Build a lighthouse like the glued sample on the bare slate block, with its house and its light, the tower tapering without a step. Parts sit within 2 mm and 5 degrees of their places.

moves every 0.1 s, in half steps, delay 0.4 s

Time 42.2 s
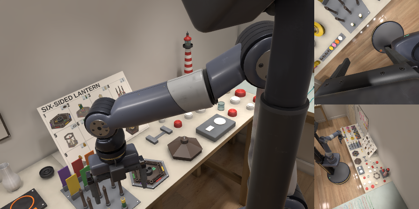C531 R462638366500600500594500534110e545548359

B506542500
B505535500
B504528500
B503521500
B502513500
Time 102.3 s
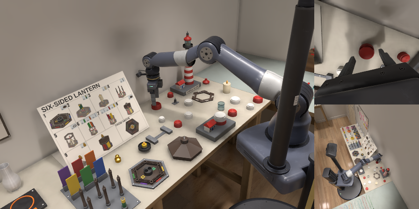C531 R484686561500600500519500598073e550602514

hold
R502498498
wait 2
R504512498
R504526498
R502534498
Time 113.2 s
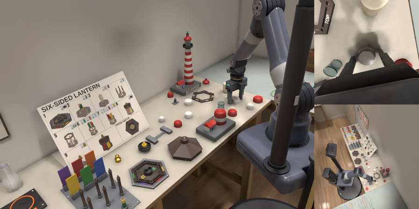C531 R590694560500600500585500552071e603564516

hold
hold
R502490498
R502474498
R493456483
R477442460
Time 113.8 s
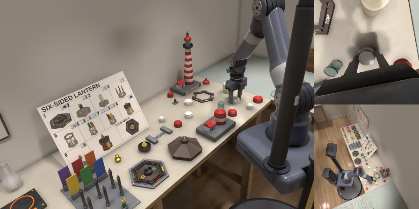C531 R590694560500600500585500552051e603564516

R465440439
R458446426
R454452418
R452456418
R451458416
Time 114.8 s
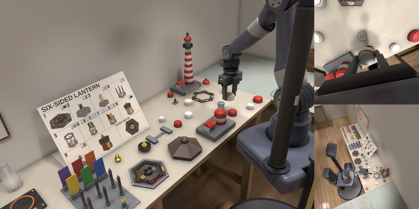C531 R574672533500600501585500552051e604550487

R461488433
R475506460
R489514483498500500500
hold
hold
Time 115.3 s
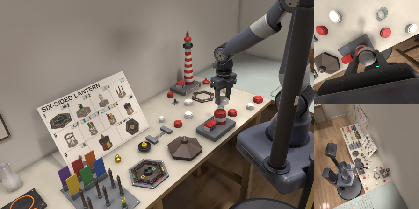C531 R561664510500600501585500552051e609547472

hold
R500512500
R500526502
R502528502
R502524500
R502518500
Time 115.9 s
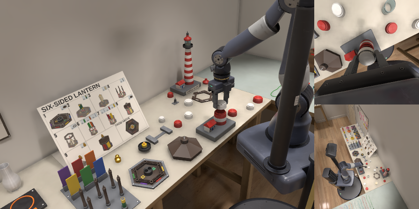C531 R558665507500600500585500552051e608547472

R502514500
R502508500
R502506500
R500504500
hold
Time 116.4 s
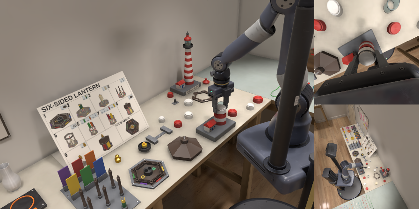C531 R558672507500600500585500552051e603548476

hold
R502500500
hold
hold
hold
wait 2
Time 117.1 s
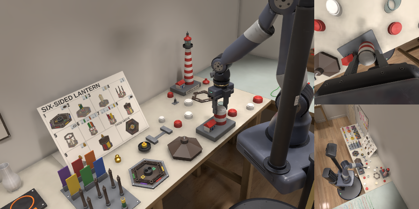C531 R558673507500600500585500552051e602548476

hold
hold
R502500500500500500517
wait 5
R500484500
R504466502
R521454516
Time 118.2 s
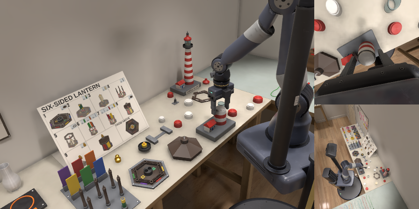C531 R558673507500600500585500552068e602548476

R539454533
R558468549
R572488558
R579504563
R579514565
R579520565
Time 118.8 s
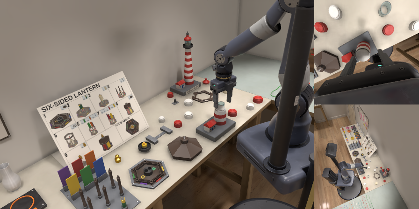C531 R562665510500600500585501552068e610547472

R575520564
R575522564
R577526564
R577528564
R575530562
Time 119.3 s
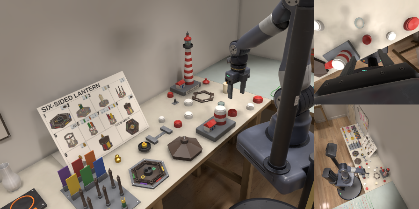C531 R583665527499600499585501552068e612547475

R575532562502500500500
R573536562
R570542558
R560546549
R538542531
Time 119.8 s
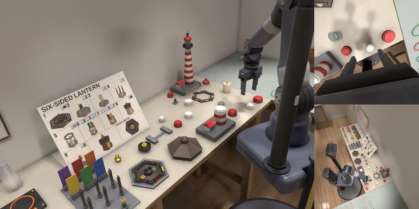C531 R603672544500600499585501552068e613550489

R517532515
R504518502
R502506500
hold
hold
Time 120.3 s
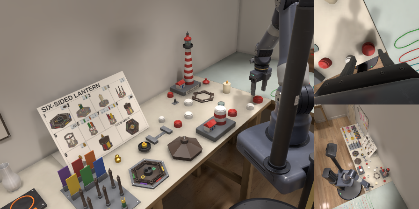C531 R619683558499600500585501552068e619556507

R500512500
R502528500
R502536500
R502532498
R500524498
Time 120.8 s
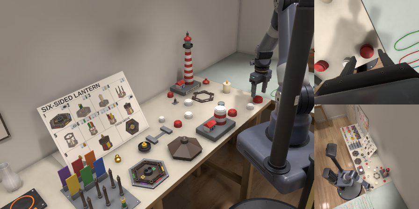C531 R620686558500600500585500552068e619558509

R500516498
hold
hold
hold
hold
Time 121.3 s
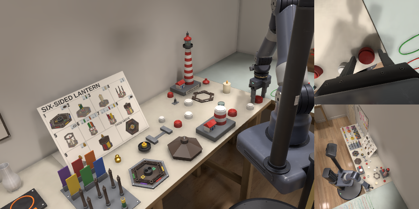C531 R620694558500600500585500552068e619561515

R500500500500500500471
hold
hold
hold
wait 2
R502496498
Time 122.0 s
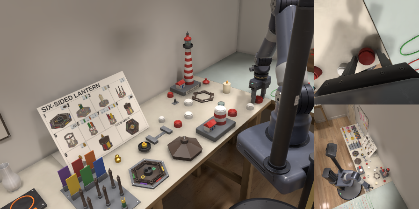C531 R620694558500600500585500552056e619562516

R500484498
R496468496
R479454482
R461446465
R442446451
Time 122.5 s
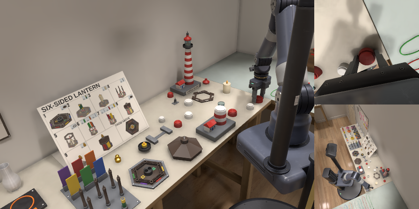C531 R620694558500600500585500552049e619562516

R434452443
R431458440
R431460440
R429462440
R429464438
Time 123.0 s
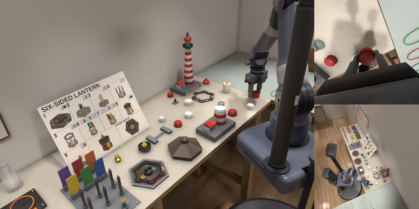C531 R610681550500600500585500552049e615554502

R427464438
R427464438
R427466438
R427468438
R427470440
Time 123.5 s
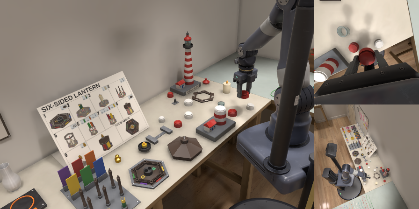C531 R591671534500600500585500552049e611548483

R427470440
R427476440498500500500
R434484447
R453498462
R475510482
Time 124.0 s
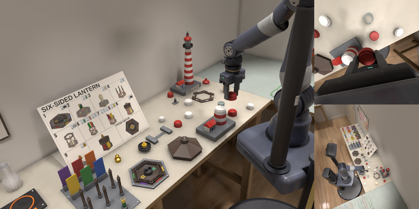C531 R571662517500600501585500552049e613547471

R491510493
hold
hold
hold
R502512500
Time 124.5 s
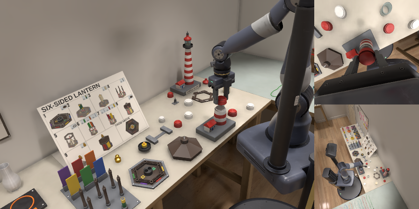C531 R558661507500600500585500552049e611547469

R502526500
R500528500
R500522500
R502518500
R502512500
R502508500
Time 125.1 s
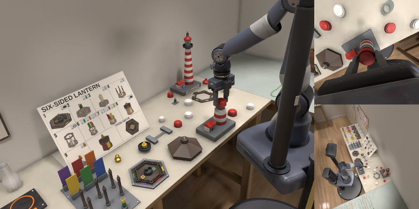C531 R558664507500600500585500552049e609547471

R502508500
hold
hold
R502500500500500500517
hold
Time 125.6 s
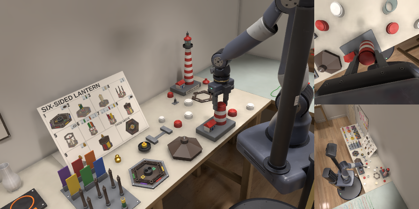C531 R558668507500600500585500552049e606548473

hold
hold
hold
hold
R500482502
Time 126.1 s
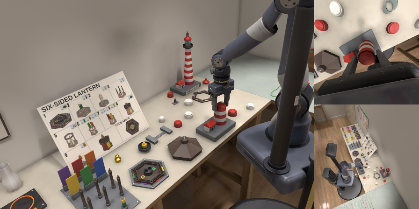C531 R558669507500600499585500552063e605548474

R498466506
R488470529500506500500
R474486554500514500500
R460504577500522500500
R453516589500526500500
R450526592500530500500
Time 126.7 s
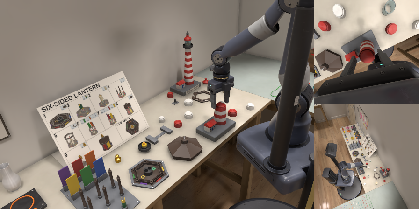C531 R558664508500600500586500552066e608547472

R453530591502530500500
R453532589502532500500
R453532591502532500500
R453536591502530500500
R455538587502530500500
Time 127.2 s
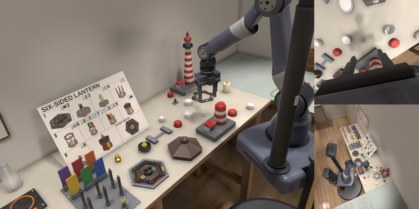C531 R546668530500600499595500531066e595552485

R457542583500528502500
R460542575500524502500
R474538552502516500500
R488530525502508500500
R498514506
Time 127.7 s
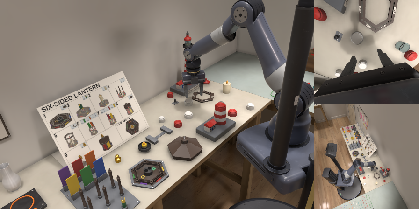C531 R533678554500600500600500502066e580564504

R500504500
hold
hold
hold
hold
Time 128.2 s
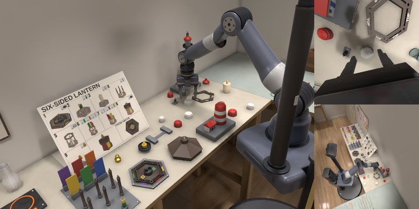C531 R528686564500600500600500492066e573575514

R504496498
hold
hold
R502498498
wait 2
R502512498
R502526498
R502534500
R502532500
